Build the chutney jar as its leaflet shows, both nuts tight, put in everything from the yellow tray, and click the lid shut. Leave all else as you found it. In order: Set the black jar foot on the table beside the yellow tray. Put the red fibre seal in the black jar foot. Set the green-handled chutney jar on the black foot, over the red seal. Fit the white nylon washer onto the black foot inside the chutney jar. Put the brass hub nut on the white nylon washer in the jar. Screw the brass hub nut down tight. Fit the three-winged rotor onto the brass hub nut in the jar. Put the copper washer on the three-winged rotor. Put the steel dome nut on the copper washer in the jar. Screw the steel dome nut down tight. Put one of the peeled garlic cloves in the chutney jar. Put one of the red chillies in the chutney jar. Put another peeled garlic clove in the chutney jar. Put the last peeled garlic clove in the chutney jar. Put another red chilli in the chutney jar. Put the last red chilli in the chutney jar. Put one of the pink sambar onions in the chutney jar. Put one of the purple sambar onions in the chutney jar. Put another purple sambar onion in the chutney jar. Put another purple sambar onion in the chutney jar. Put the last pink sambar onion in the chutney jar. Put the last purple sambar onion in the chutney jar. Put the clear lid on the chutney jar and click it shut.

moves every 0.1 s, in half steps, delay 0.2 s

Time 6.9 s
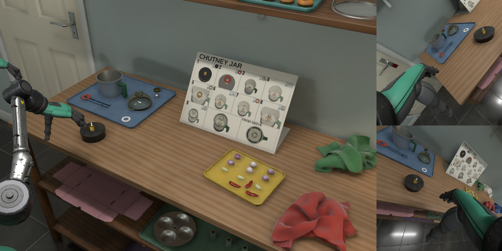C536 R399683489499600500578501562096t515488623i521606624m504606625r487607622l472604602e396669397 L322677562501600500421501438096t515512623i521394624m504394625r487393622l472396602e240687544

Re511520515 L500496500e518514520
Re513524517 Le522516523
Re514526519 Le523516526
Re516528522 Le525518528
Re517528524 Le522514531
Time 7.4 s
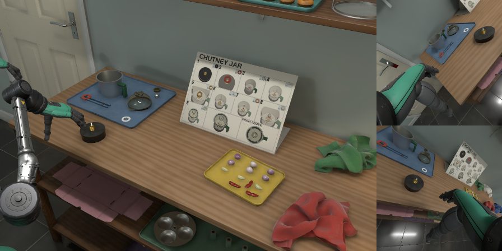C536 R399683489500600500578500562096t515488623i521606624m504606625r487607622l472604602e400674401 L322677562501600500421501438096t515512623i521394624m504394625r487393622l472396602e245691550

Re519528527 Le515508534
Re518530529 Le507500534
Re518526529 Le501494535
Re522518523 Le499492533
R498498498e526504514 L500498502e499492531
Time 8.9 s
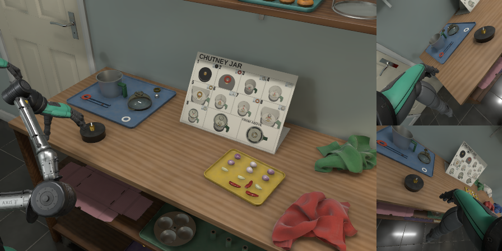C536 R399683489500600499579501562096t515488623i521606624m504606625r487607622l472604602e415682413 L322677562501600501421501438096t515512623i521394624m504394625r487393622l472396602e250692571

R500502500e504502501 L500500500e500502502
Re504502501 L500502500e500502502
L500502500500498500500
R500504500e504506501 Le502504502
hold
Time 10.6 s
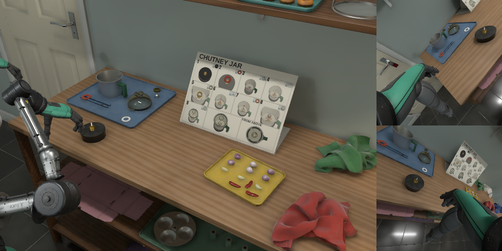C536 R399683489500600499579501562079t515488623i517605624m505558608r488566615l474578609e417683414 L322678562501600501422501438096t515512623i521394624m504394625r487393622l472396602e251692572

Rm500498493r501499488l500497475
Rm500500494r500500498l500500492
Rr500500498l501500498
Rr500501497l500500496
Rr500500498l500501497
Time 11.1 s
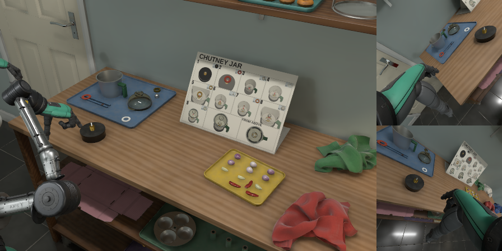C536 R399683489500600499579501562072t515488623i515605624m506544576r490540569l479538563e417683414 L322678562501600501422501438096t515512623i521394624m504394625r487393622l472396602e251692572

Rr500500499l500500498 Li499500500m500505500r500501500
Rl500500499 Li497500500m500529496r500518501l500505503
Li496500500m501553477r501548490l503533506
Li496500500m502551460r502562461l507560489
Li497500500m502529456r502542450l507556460
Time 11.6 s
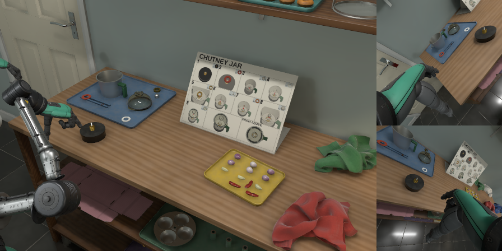C536 R399683489500600499579501562072t515488623i515605624m506544574r490540566l478539560e417683414 L322678562501600501422501438092t515512623i519394624m504415623r488406623l472400605e251692572

Lm501510473r501516460l502527455
Lr501502482
Lm500501497l500499493
Lr500500498l501500498
Lr500499498l501500497
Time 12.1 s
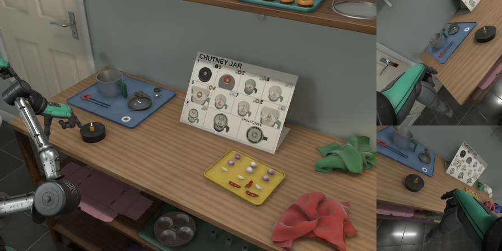C536 R399683489500600499579501562072t515488623i515605624m506544574r490540566l478539559e417683414 L322678562501600501422501438071t515512623i515396624m506457575r490460568l478461563e251692572

Ll501500498
Lr500500499l500500498
hold
R501500504t500502501i500498501
R502502517e498488500
R506504530t500504501i500496501e494478501 Le502500502
R508506537t500504501i500493502e497480505
R506504538i500498501e492476507
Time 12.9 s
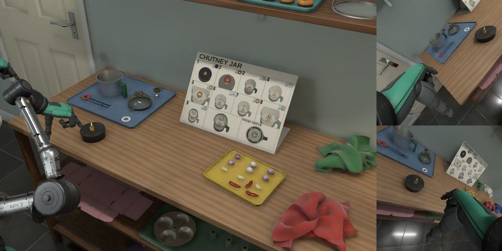C536 R400684492500600499579501562070t515489623i515604624m506544574r490540566l478539559e416680414 L322678562501600501422501438071t515512623i515396624m506457574r490460566l479461560e252693572

R506506536t500504501i500496501e492476508
R506506536t500510502i500489502m500500498r500500498l501501499e492476510
R508508539t500502500i500500499m500499500r500500499l501500500e492478508
R508506539t500505499i500500498e493482515 Le498498500
R508506539t500498500i500507499m500500501e496490520
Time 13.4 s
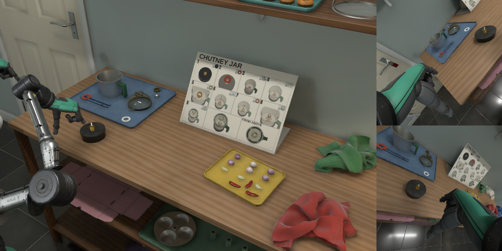C536 R402686502499600499579501562053t515498626i515589628m506544573r490540565l479539559e414674417 L322678562501600501422501438071t515512623i515396624m506457574r490460566l479461560e251693572

R506504538t500495499i500508498r500500501e498498526
R506504536t500500499i500502499e498500526
R508506537t500508499i500493499
R508506539t500510499
R508506539t500510499i500496498
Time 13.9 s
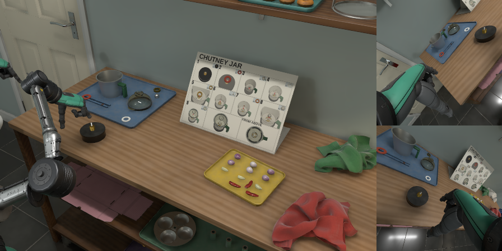C536 R404687512499600499579501562059t515497625i515597626m506544574r490540566l479539559e413672423 L322678562501600501422501438071t515512623i515396624m506457574r490460566l479461560e251692572

R506506538t500504500i500494499
R506506538t500505500i500490500
R508506539t500505500i500494500
R508506537i500495500
R508506537t500503500i500495500
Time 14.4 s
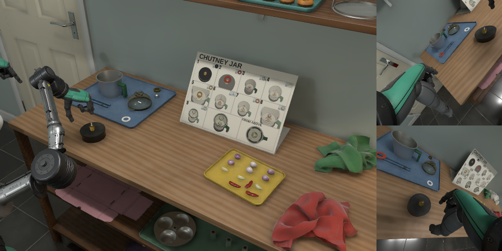C536 R406689523500600499579501562038t515510624i515582625m506544574r490540566l479539559e411672433 L322678562501600501422501438071t515512623i515396624m506457574r490460566l479461560e251692572

R506508538t500503500i500495500
R506510538t500503500i500495500
R507516532t500504500i500495500
R505528524t500504500
R503532515t500504500e503508503
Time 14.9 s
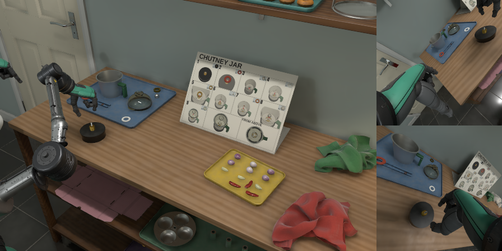C536 R409692534500600499579501562029t515515624i515575625m506544574r490540566l479539559e409673441 L322678562501600501422501438071t515512623i515396624m506457574r490460566l479461560e251692572

R501518506t500504500
Rt500504500i500495499r500500499
R498500498502500500500t499500500i500499500r499500500
Rt500502500i500498500
Rt499500500i500502500
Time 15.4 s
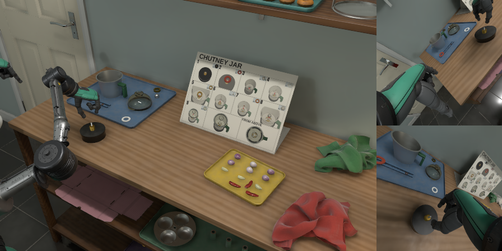C536 R409697537500600500579500562021t515521624i515571625m506544574r490540566l479539559e409674441 L322678562501600501422501438071t515512623i515396624m506457574r490460566l479461560e250692571

R500506500
R500528498r501500500
R500546498
R500552498
R500550498
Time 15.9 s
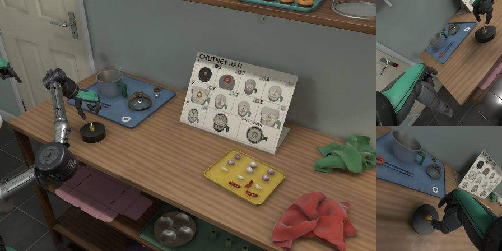C536 R409701536500600500579500562022t515521624i515572625m506544574r490540566l479539559e411677440 L322678562501600501422501438071t515512623i515396624m506457574r490460566l479461560e250692571

R498544500
R500532500
R500516500
hold
Rt501500500i500501500
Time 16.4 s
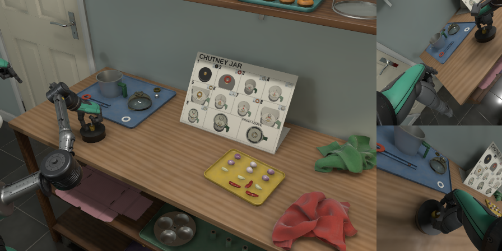C536 R409712536500600500579500562022t515521624i515572625m506544574r490540566l479539559e413682439 L322678562501600501422501438071t515512623i515396624m506457574r490460566l479461560e250692571

Rt501508499i500494499r500500499
Rt502518496i502483496m500500497r500500497l500500498
Rt500502500i500499500m500500501r499500500l500501500
Rt500495501i499499502m500500501l500500501
Rt500503500i500497500m500500501r500500501l500500501
Rt501519494i502482494m500500497r500501498l500500498
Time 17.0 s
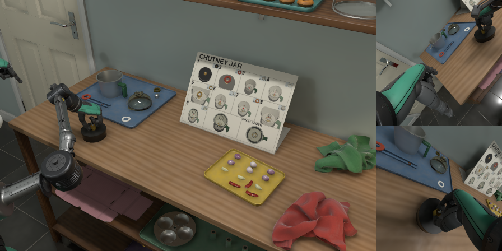C536 R409712536500600500579500562008t516530623i516564623m506544573r490540564l479539558e413682439 L322678562501600501422501438071t515512623i515396624m506457574r490460566l479461560e250692571

Rt503532488i505472488r500500497l501500497
Rm500500497r500500497
Rm500500497r500500497l501501497
Ri505475489m500500497r500500497
Rm500500497r500500497l500500498
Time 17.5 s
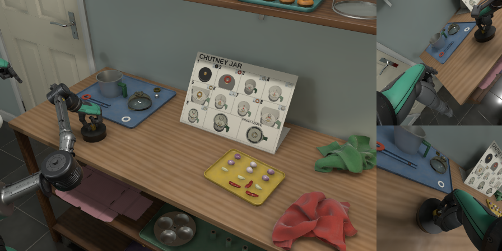C536 R409712536500600500579500562005t515532623i515561624m506544570r490540563l479539557e413682439 L322678562501600501422501438071t515512623i515396624m506457574r490460566l479461560e250692571

Rm500500497r500501497l500500498
hold
Rm500500497r500501498l500501498
hold
Rt503525490i505476490m500501498r500501498l500501498
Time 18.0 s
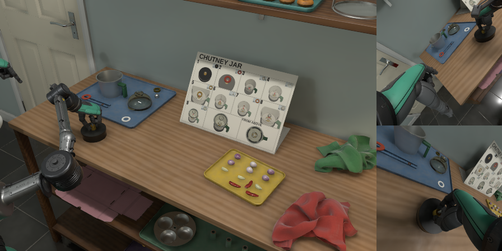C536 R409712536500600500579500562005t515532623i516562624m507544566r490541558l479540553e413682439 L322678562501600501422501438071t515512623i515396624m506457574r490460566l479461560e250692571

hold
hold
R498476498m500501499r499501499l500501500e496484499
R498450498e491472502
R498438500t503524491i505477490m500500499
R498442500r500501500
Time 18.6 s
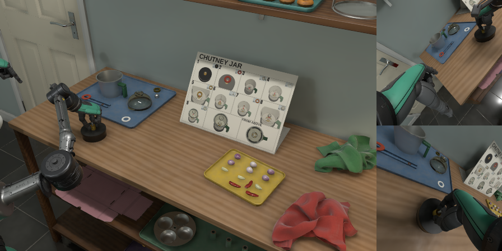C536 R409709536500600500579500562006t515532623i515562624m507545563r490542556l478542551e412679440 L322678562501600501422501438071t515512623i515396624m506457574r490460566l479461560e251692572

R498464500i499476489
Rt508523491i489478489
Rt514520491i490477488
Rt517520491i492475487
Rt519522491i499476489
